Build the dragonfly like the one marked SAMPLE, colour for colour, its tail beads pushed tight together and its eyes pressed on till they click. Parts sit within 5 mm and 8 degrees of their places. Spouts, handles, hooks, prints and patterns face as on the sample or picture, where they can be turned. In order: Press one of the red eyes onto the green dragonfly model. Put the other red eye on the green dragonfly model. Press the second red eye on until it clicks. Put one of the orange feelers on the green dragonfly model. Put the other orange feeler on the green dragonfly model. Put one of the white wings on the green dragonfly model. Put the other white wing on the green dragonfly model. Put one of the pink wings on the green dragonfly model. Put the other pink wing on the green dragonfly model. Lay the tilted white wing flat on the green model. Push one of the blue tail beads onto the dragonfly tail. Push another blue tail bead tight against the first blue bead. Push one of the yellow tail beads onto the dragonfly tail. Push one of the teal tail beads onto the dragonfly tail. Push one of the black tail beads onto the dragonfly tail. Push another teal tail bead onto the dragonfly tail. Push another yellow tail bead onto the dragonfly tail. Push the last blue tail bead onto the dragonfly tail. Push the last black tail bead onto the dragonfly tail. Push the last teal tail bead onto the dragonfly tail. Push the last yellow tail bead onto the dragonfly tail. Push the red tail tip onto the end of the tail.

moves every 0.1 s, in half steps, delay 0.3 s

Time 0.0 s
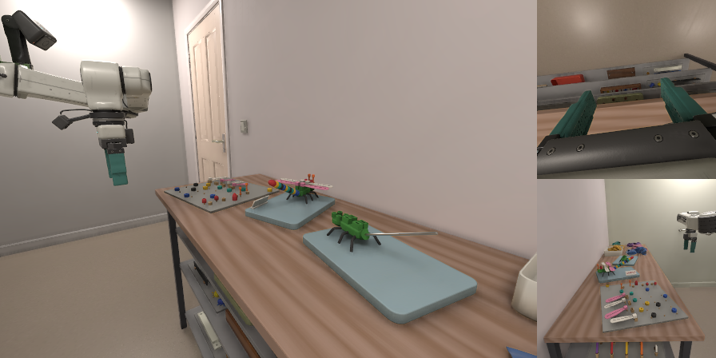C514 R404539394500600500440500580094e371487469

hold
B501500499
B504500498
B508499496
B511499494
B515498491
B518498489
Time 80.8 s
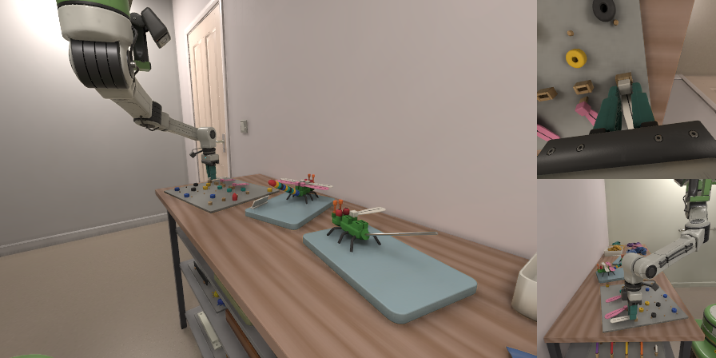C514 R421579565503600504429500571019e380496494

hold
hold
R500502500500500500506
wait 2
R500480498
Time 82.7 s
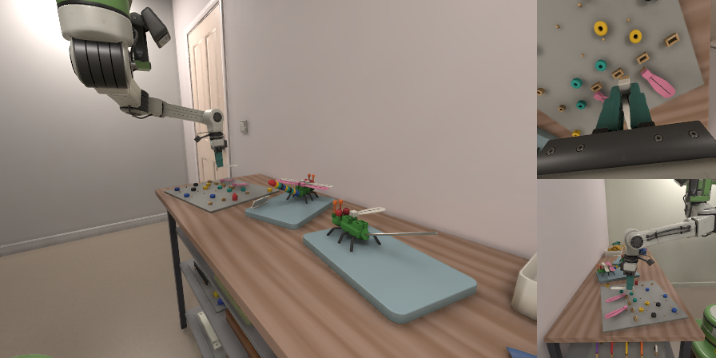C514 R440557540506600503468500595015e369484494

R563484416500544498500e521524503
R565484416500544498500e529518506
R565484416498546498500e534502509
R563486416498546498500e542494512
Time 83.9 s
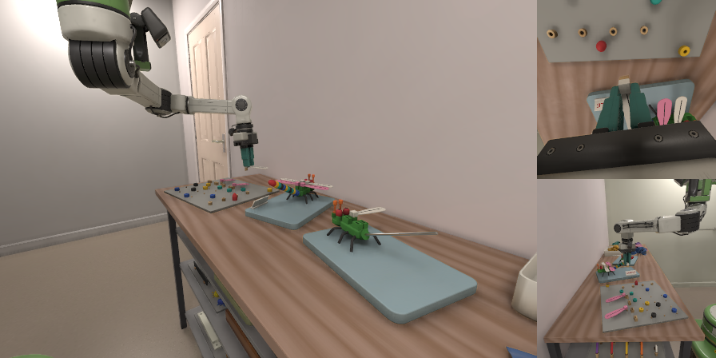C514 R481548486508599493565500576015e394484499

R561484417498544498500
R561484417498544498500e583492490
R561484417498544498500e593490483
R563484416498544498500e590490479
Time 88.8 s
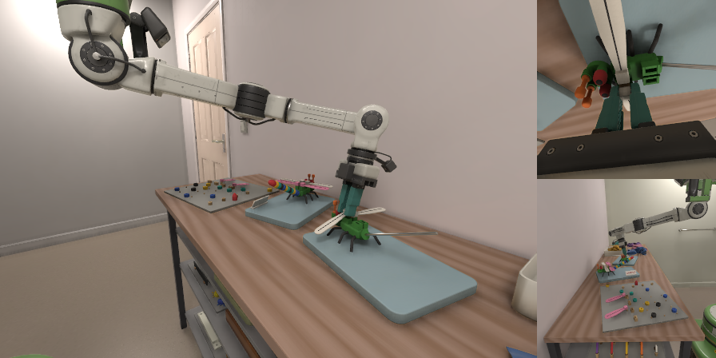C514 R547564395477597491539501408015e486491433

R502502502
R502500502500498500510
R502498502500498500503
hold
hold
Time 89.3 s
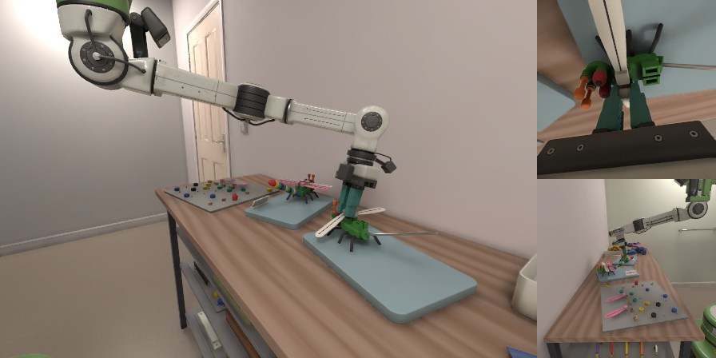C514 R547564395477597491539501408015e486491433

hold
R498498502502500498496
hold
R500500500500500500500
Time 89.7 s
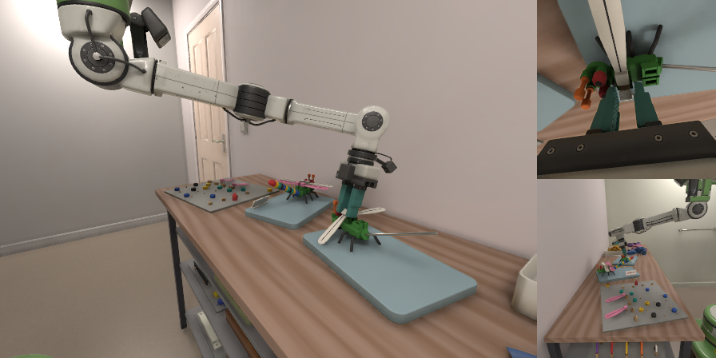C514 R547564395477597491540501408019e486491433

hold
hold
R500498500500500500497
hold
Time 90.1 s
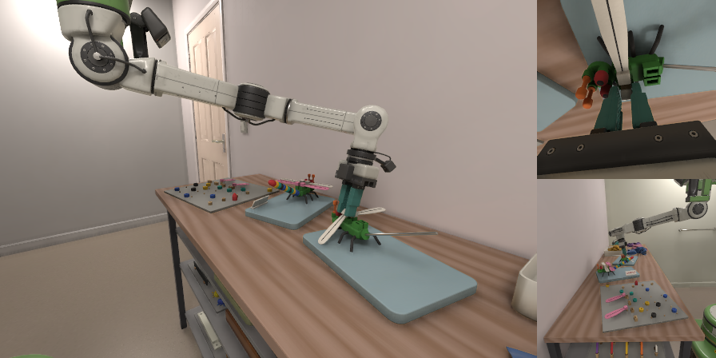C514 R547564395478597491540501408021e486491433

hold
R500480500
R498458502500500500509
R490434514
R478426529e486458559
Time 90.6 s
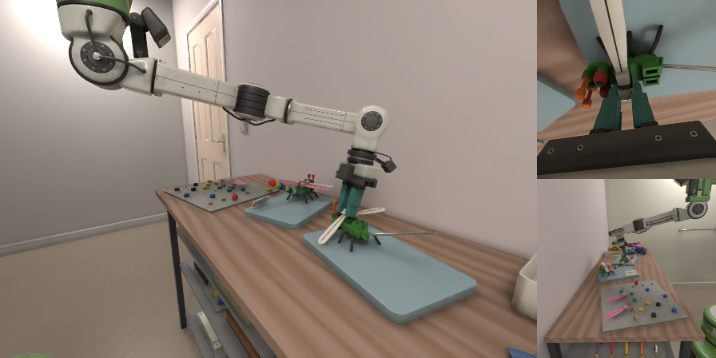C514 R547563395478597491539501408018e486491433

R461438556500496498500
R448462576501492496500
R439484587501488496500
R438496589503488495500e433496598
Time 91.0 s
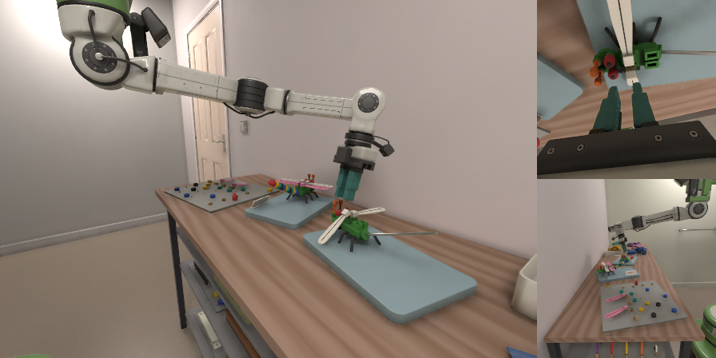C514 R544550400478597491540501408027e482483446

R438504589503488495500e432494588
R440504591501490496500
R440506591502490498500
R440506589502490498500
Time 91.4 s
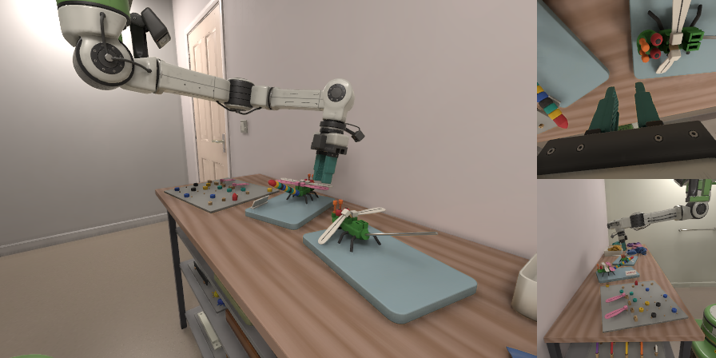C514 R530547421484598492548501412027e468482468

R438506589503492495500e418496562
R438504591503492495500e417492556
R438504589504490497500e414492550
R440504589502490498500
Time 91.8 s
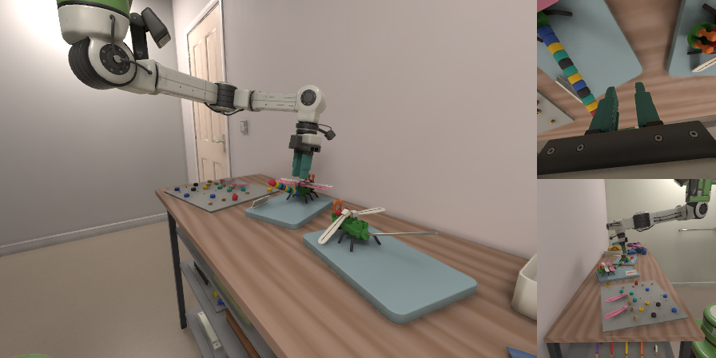C514 R517548441488599492554500416027e451483483

R440504589504490497500
R440506589503490495500
R438506589503490495500e415496526
R438506591504490497500e416490522
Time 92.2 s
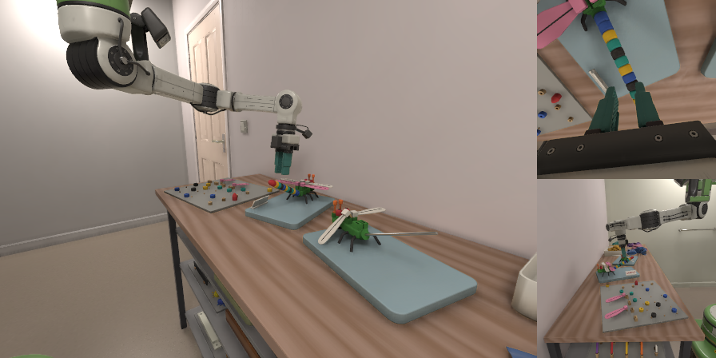C514 R505549458491599493560500420027e432483493

R438504591504490497500e420490517
R440504591503490495500
R438504591503492495500
R440504589504492497500
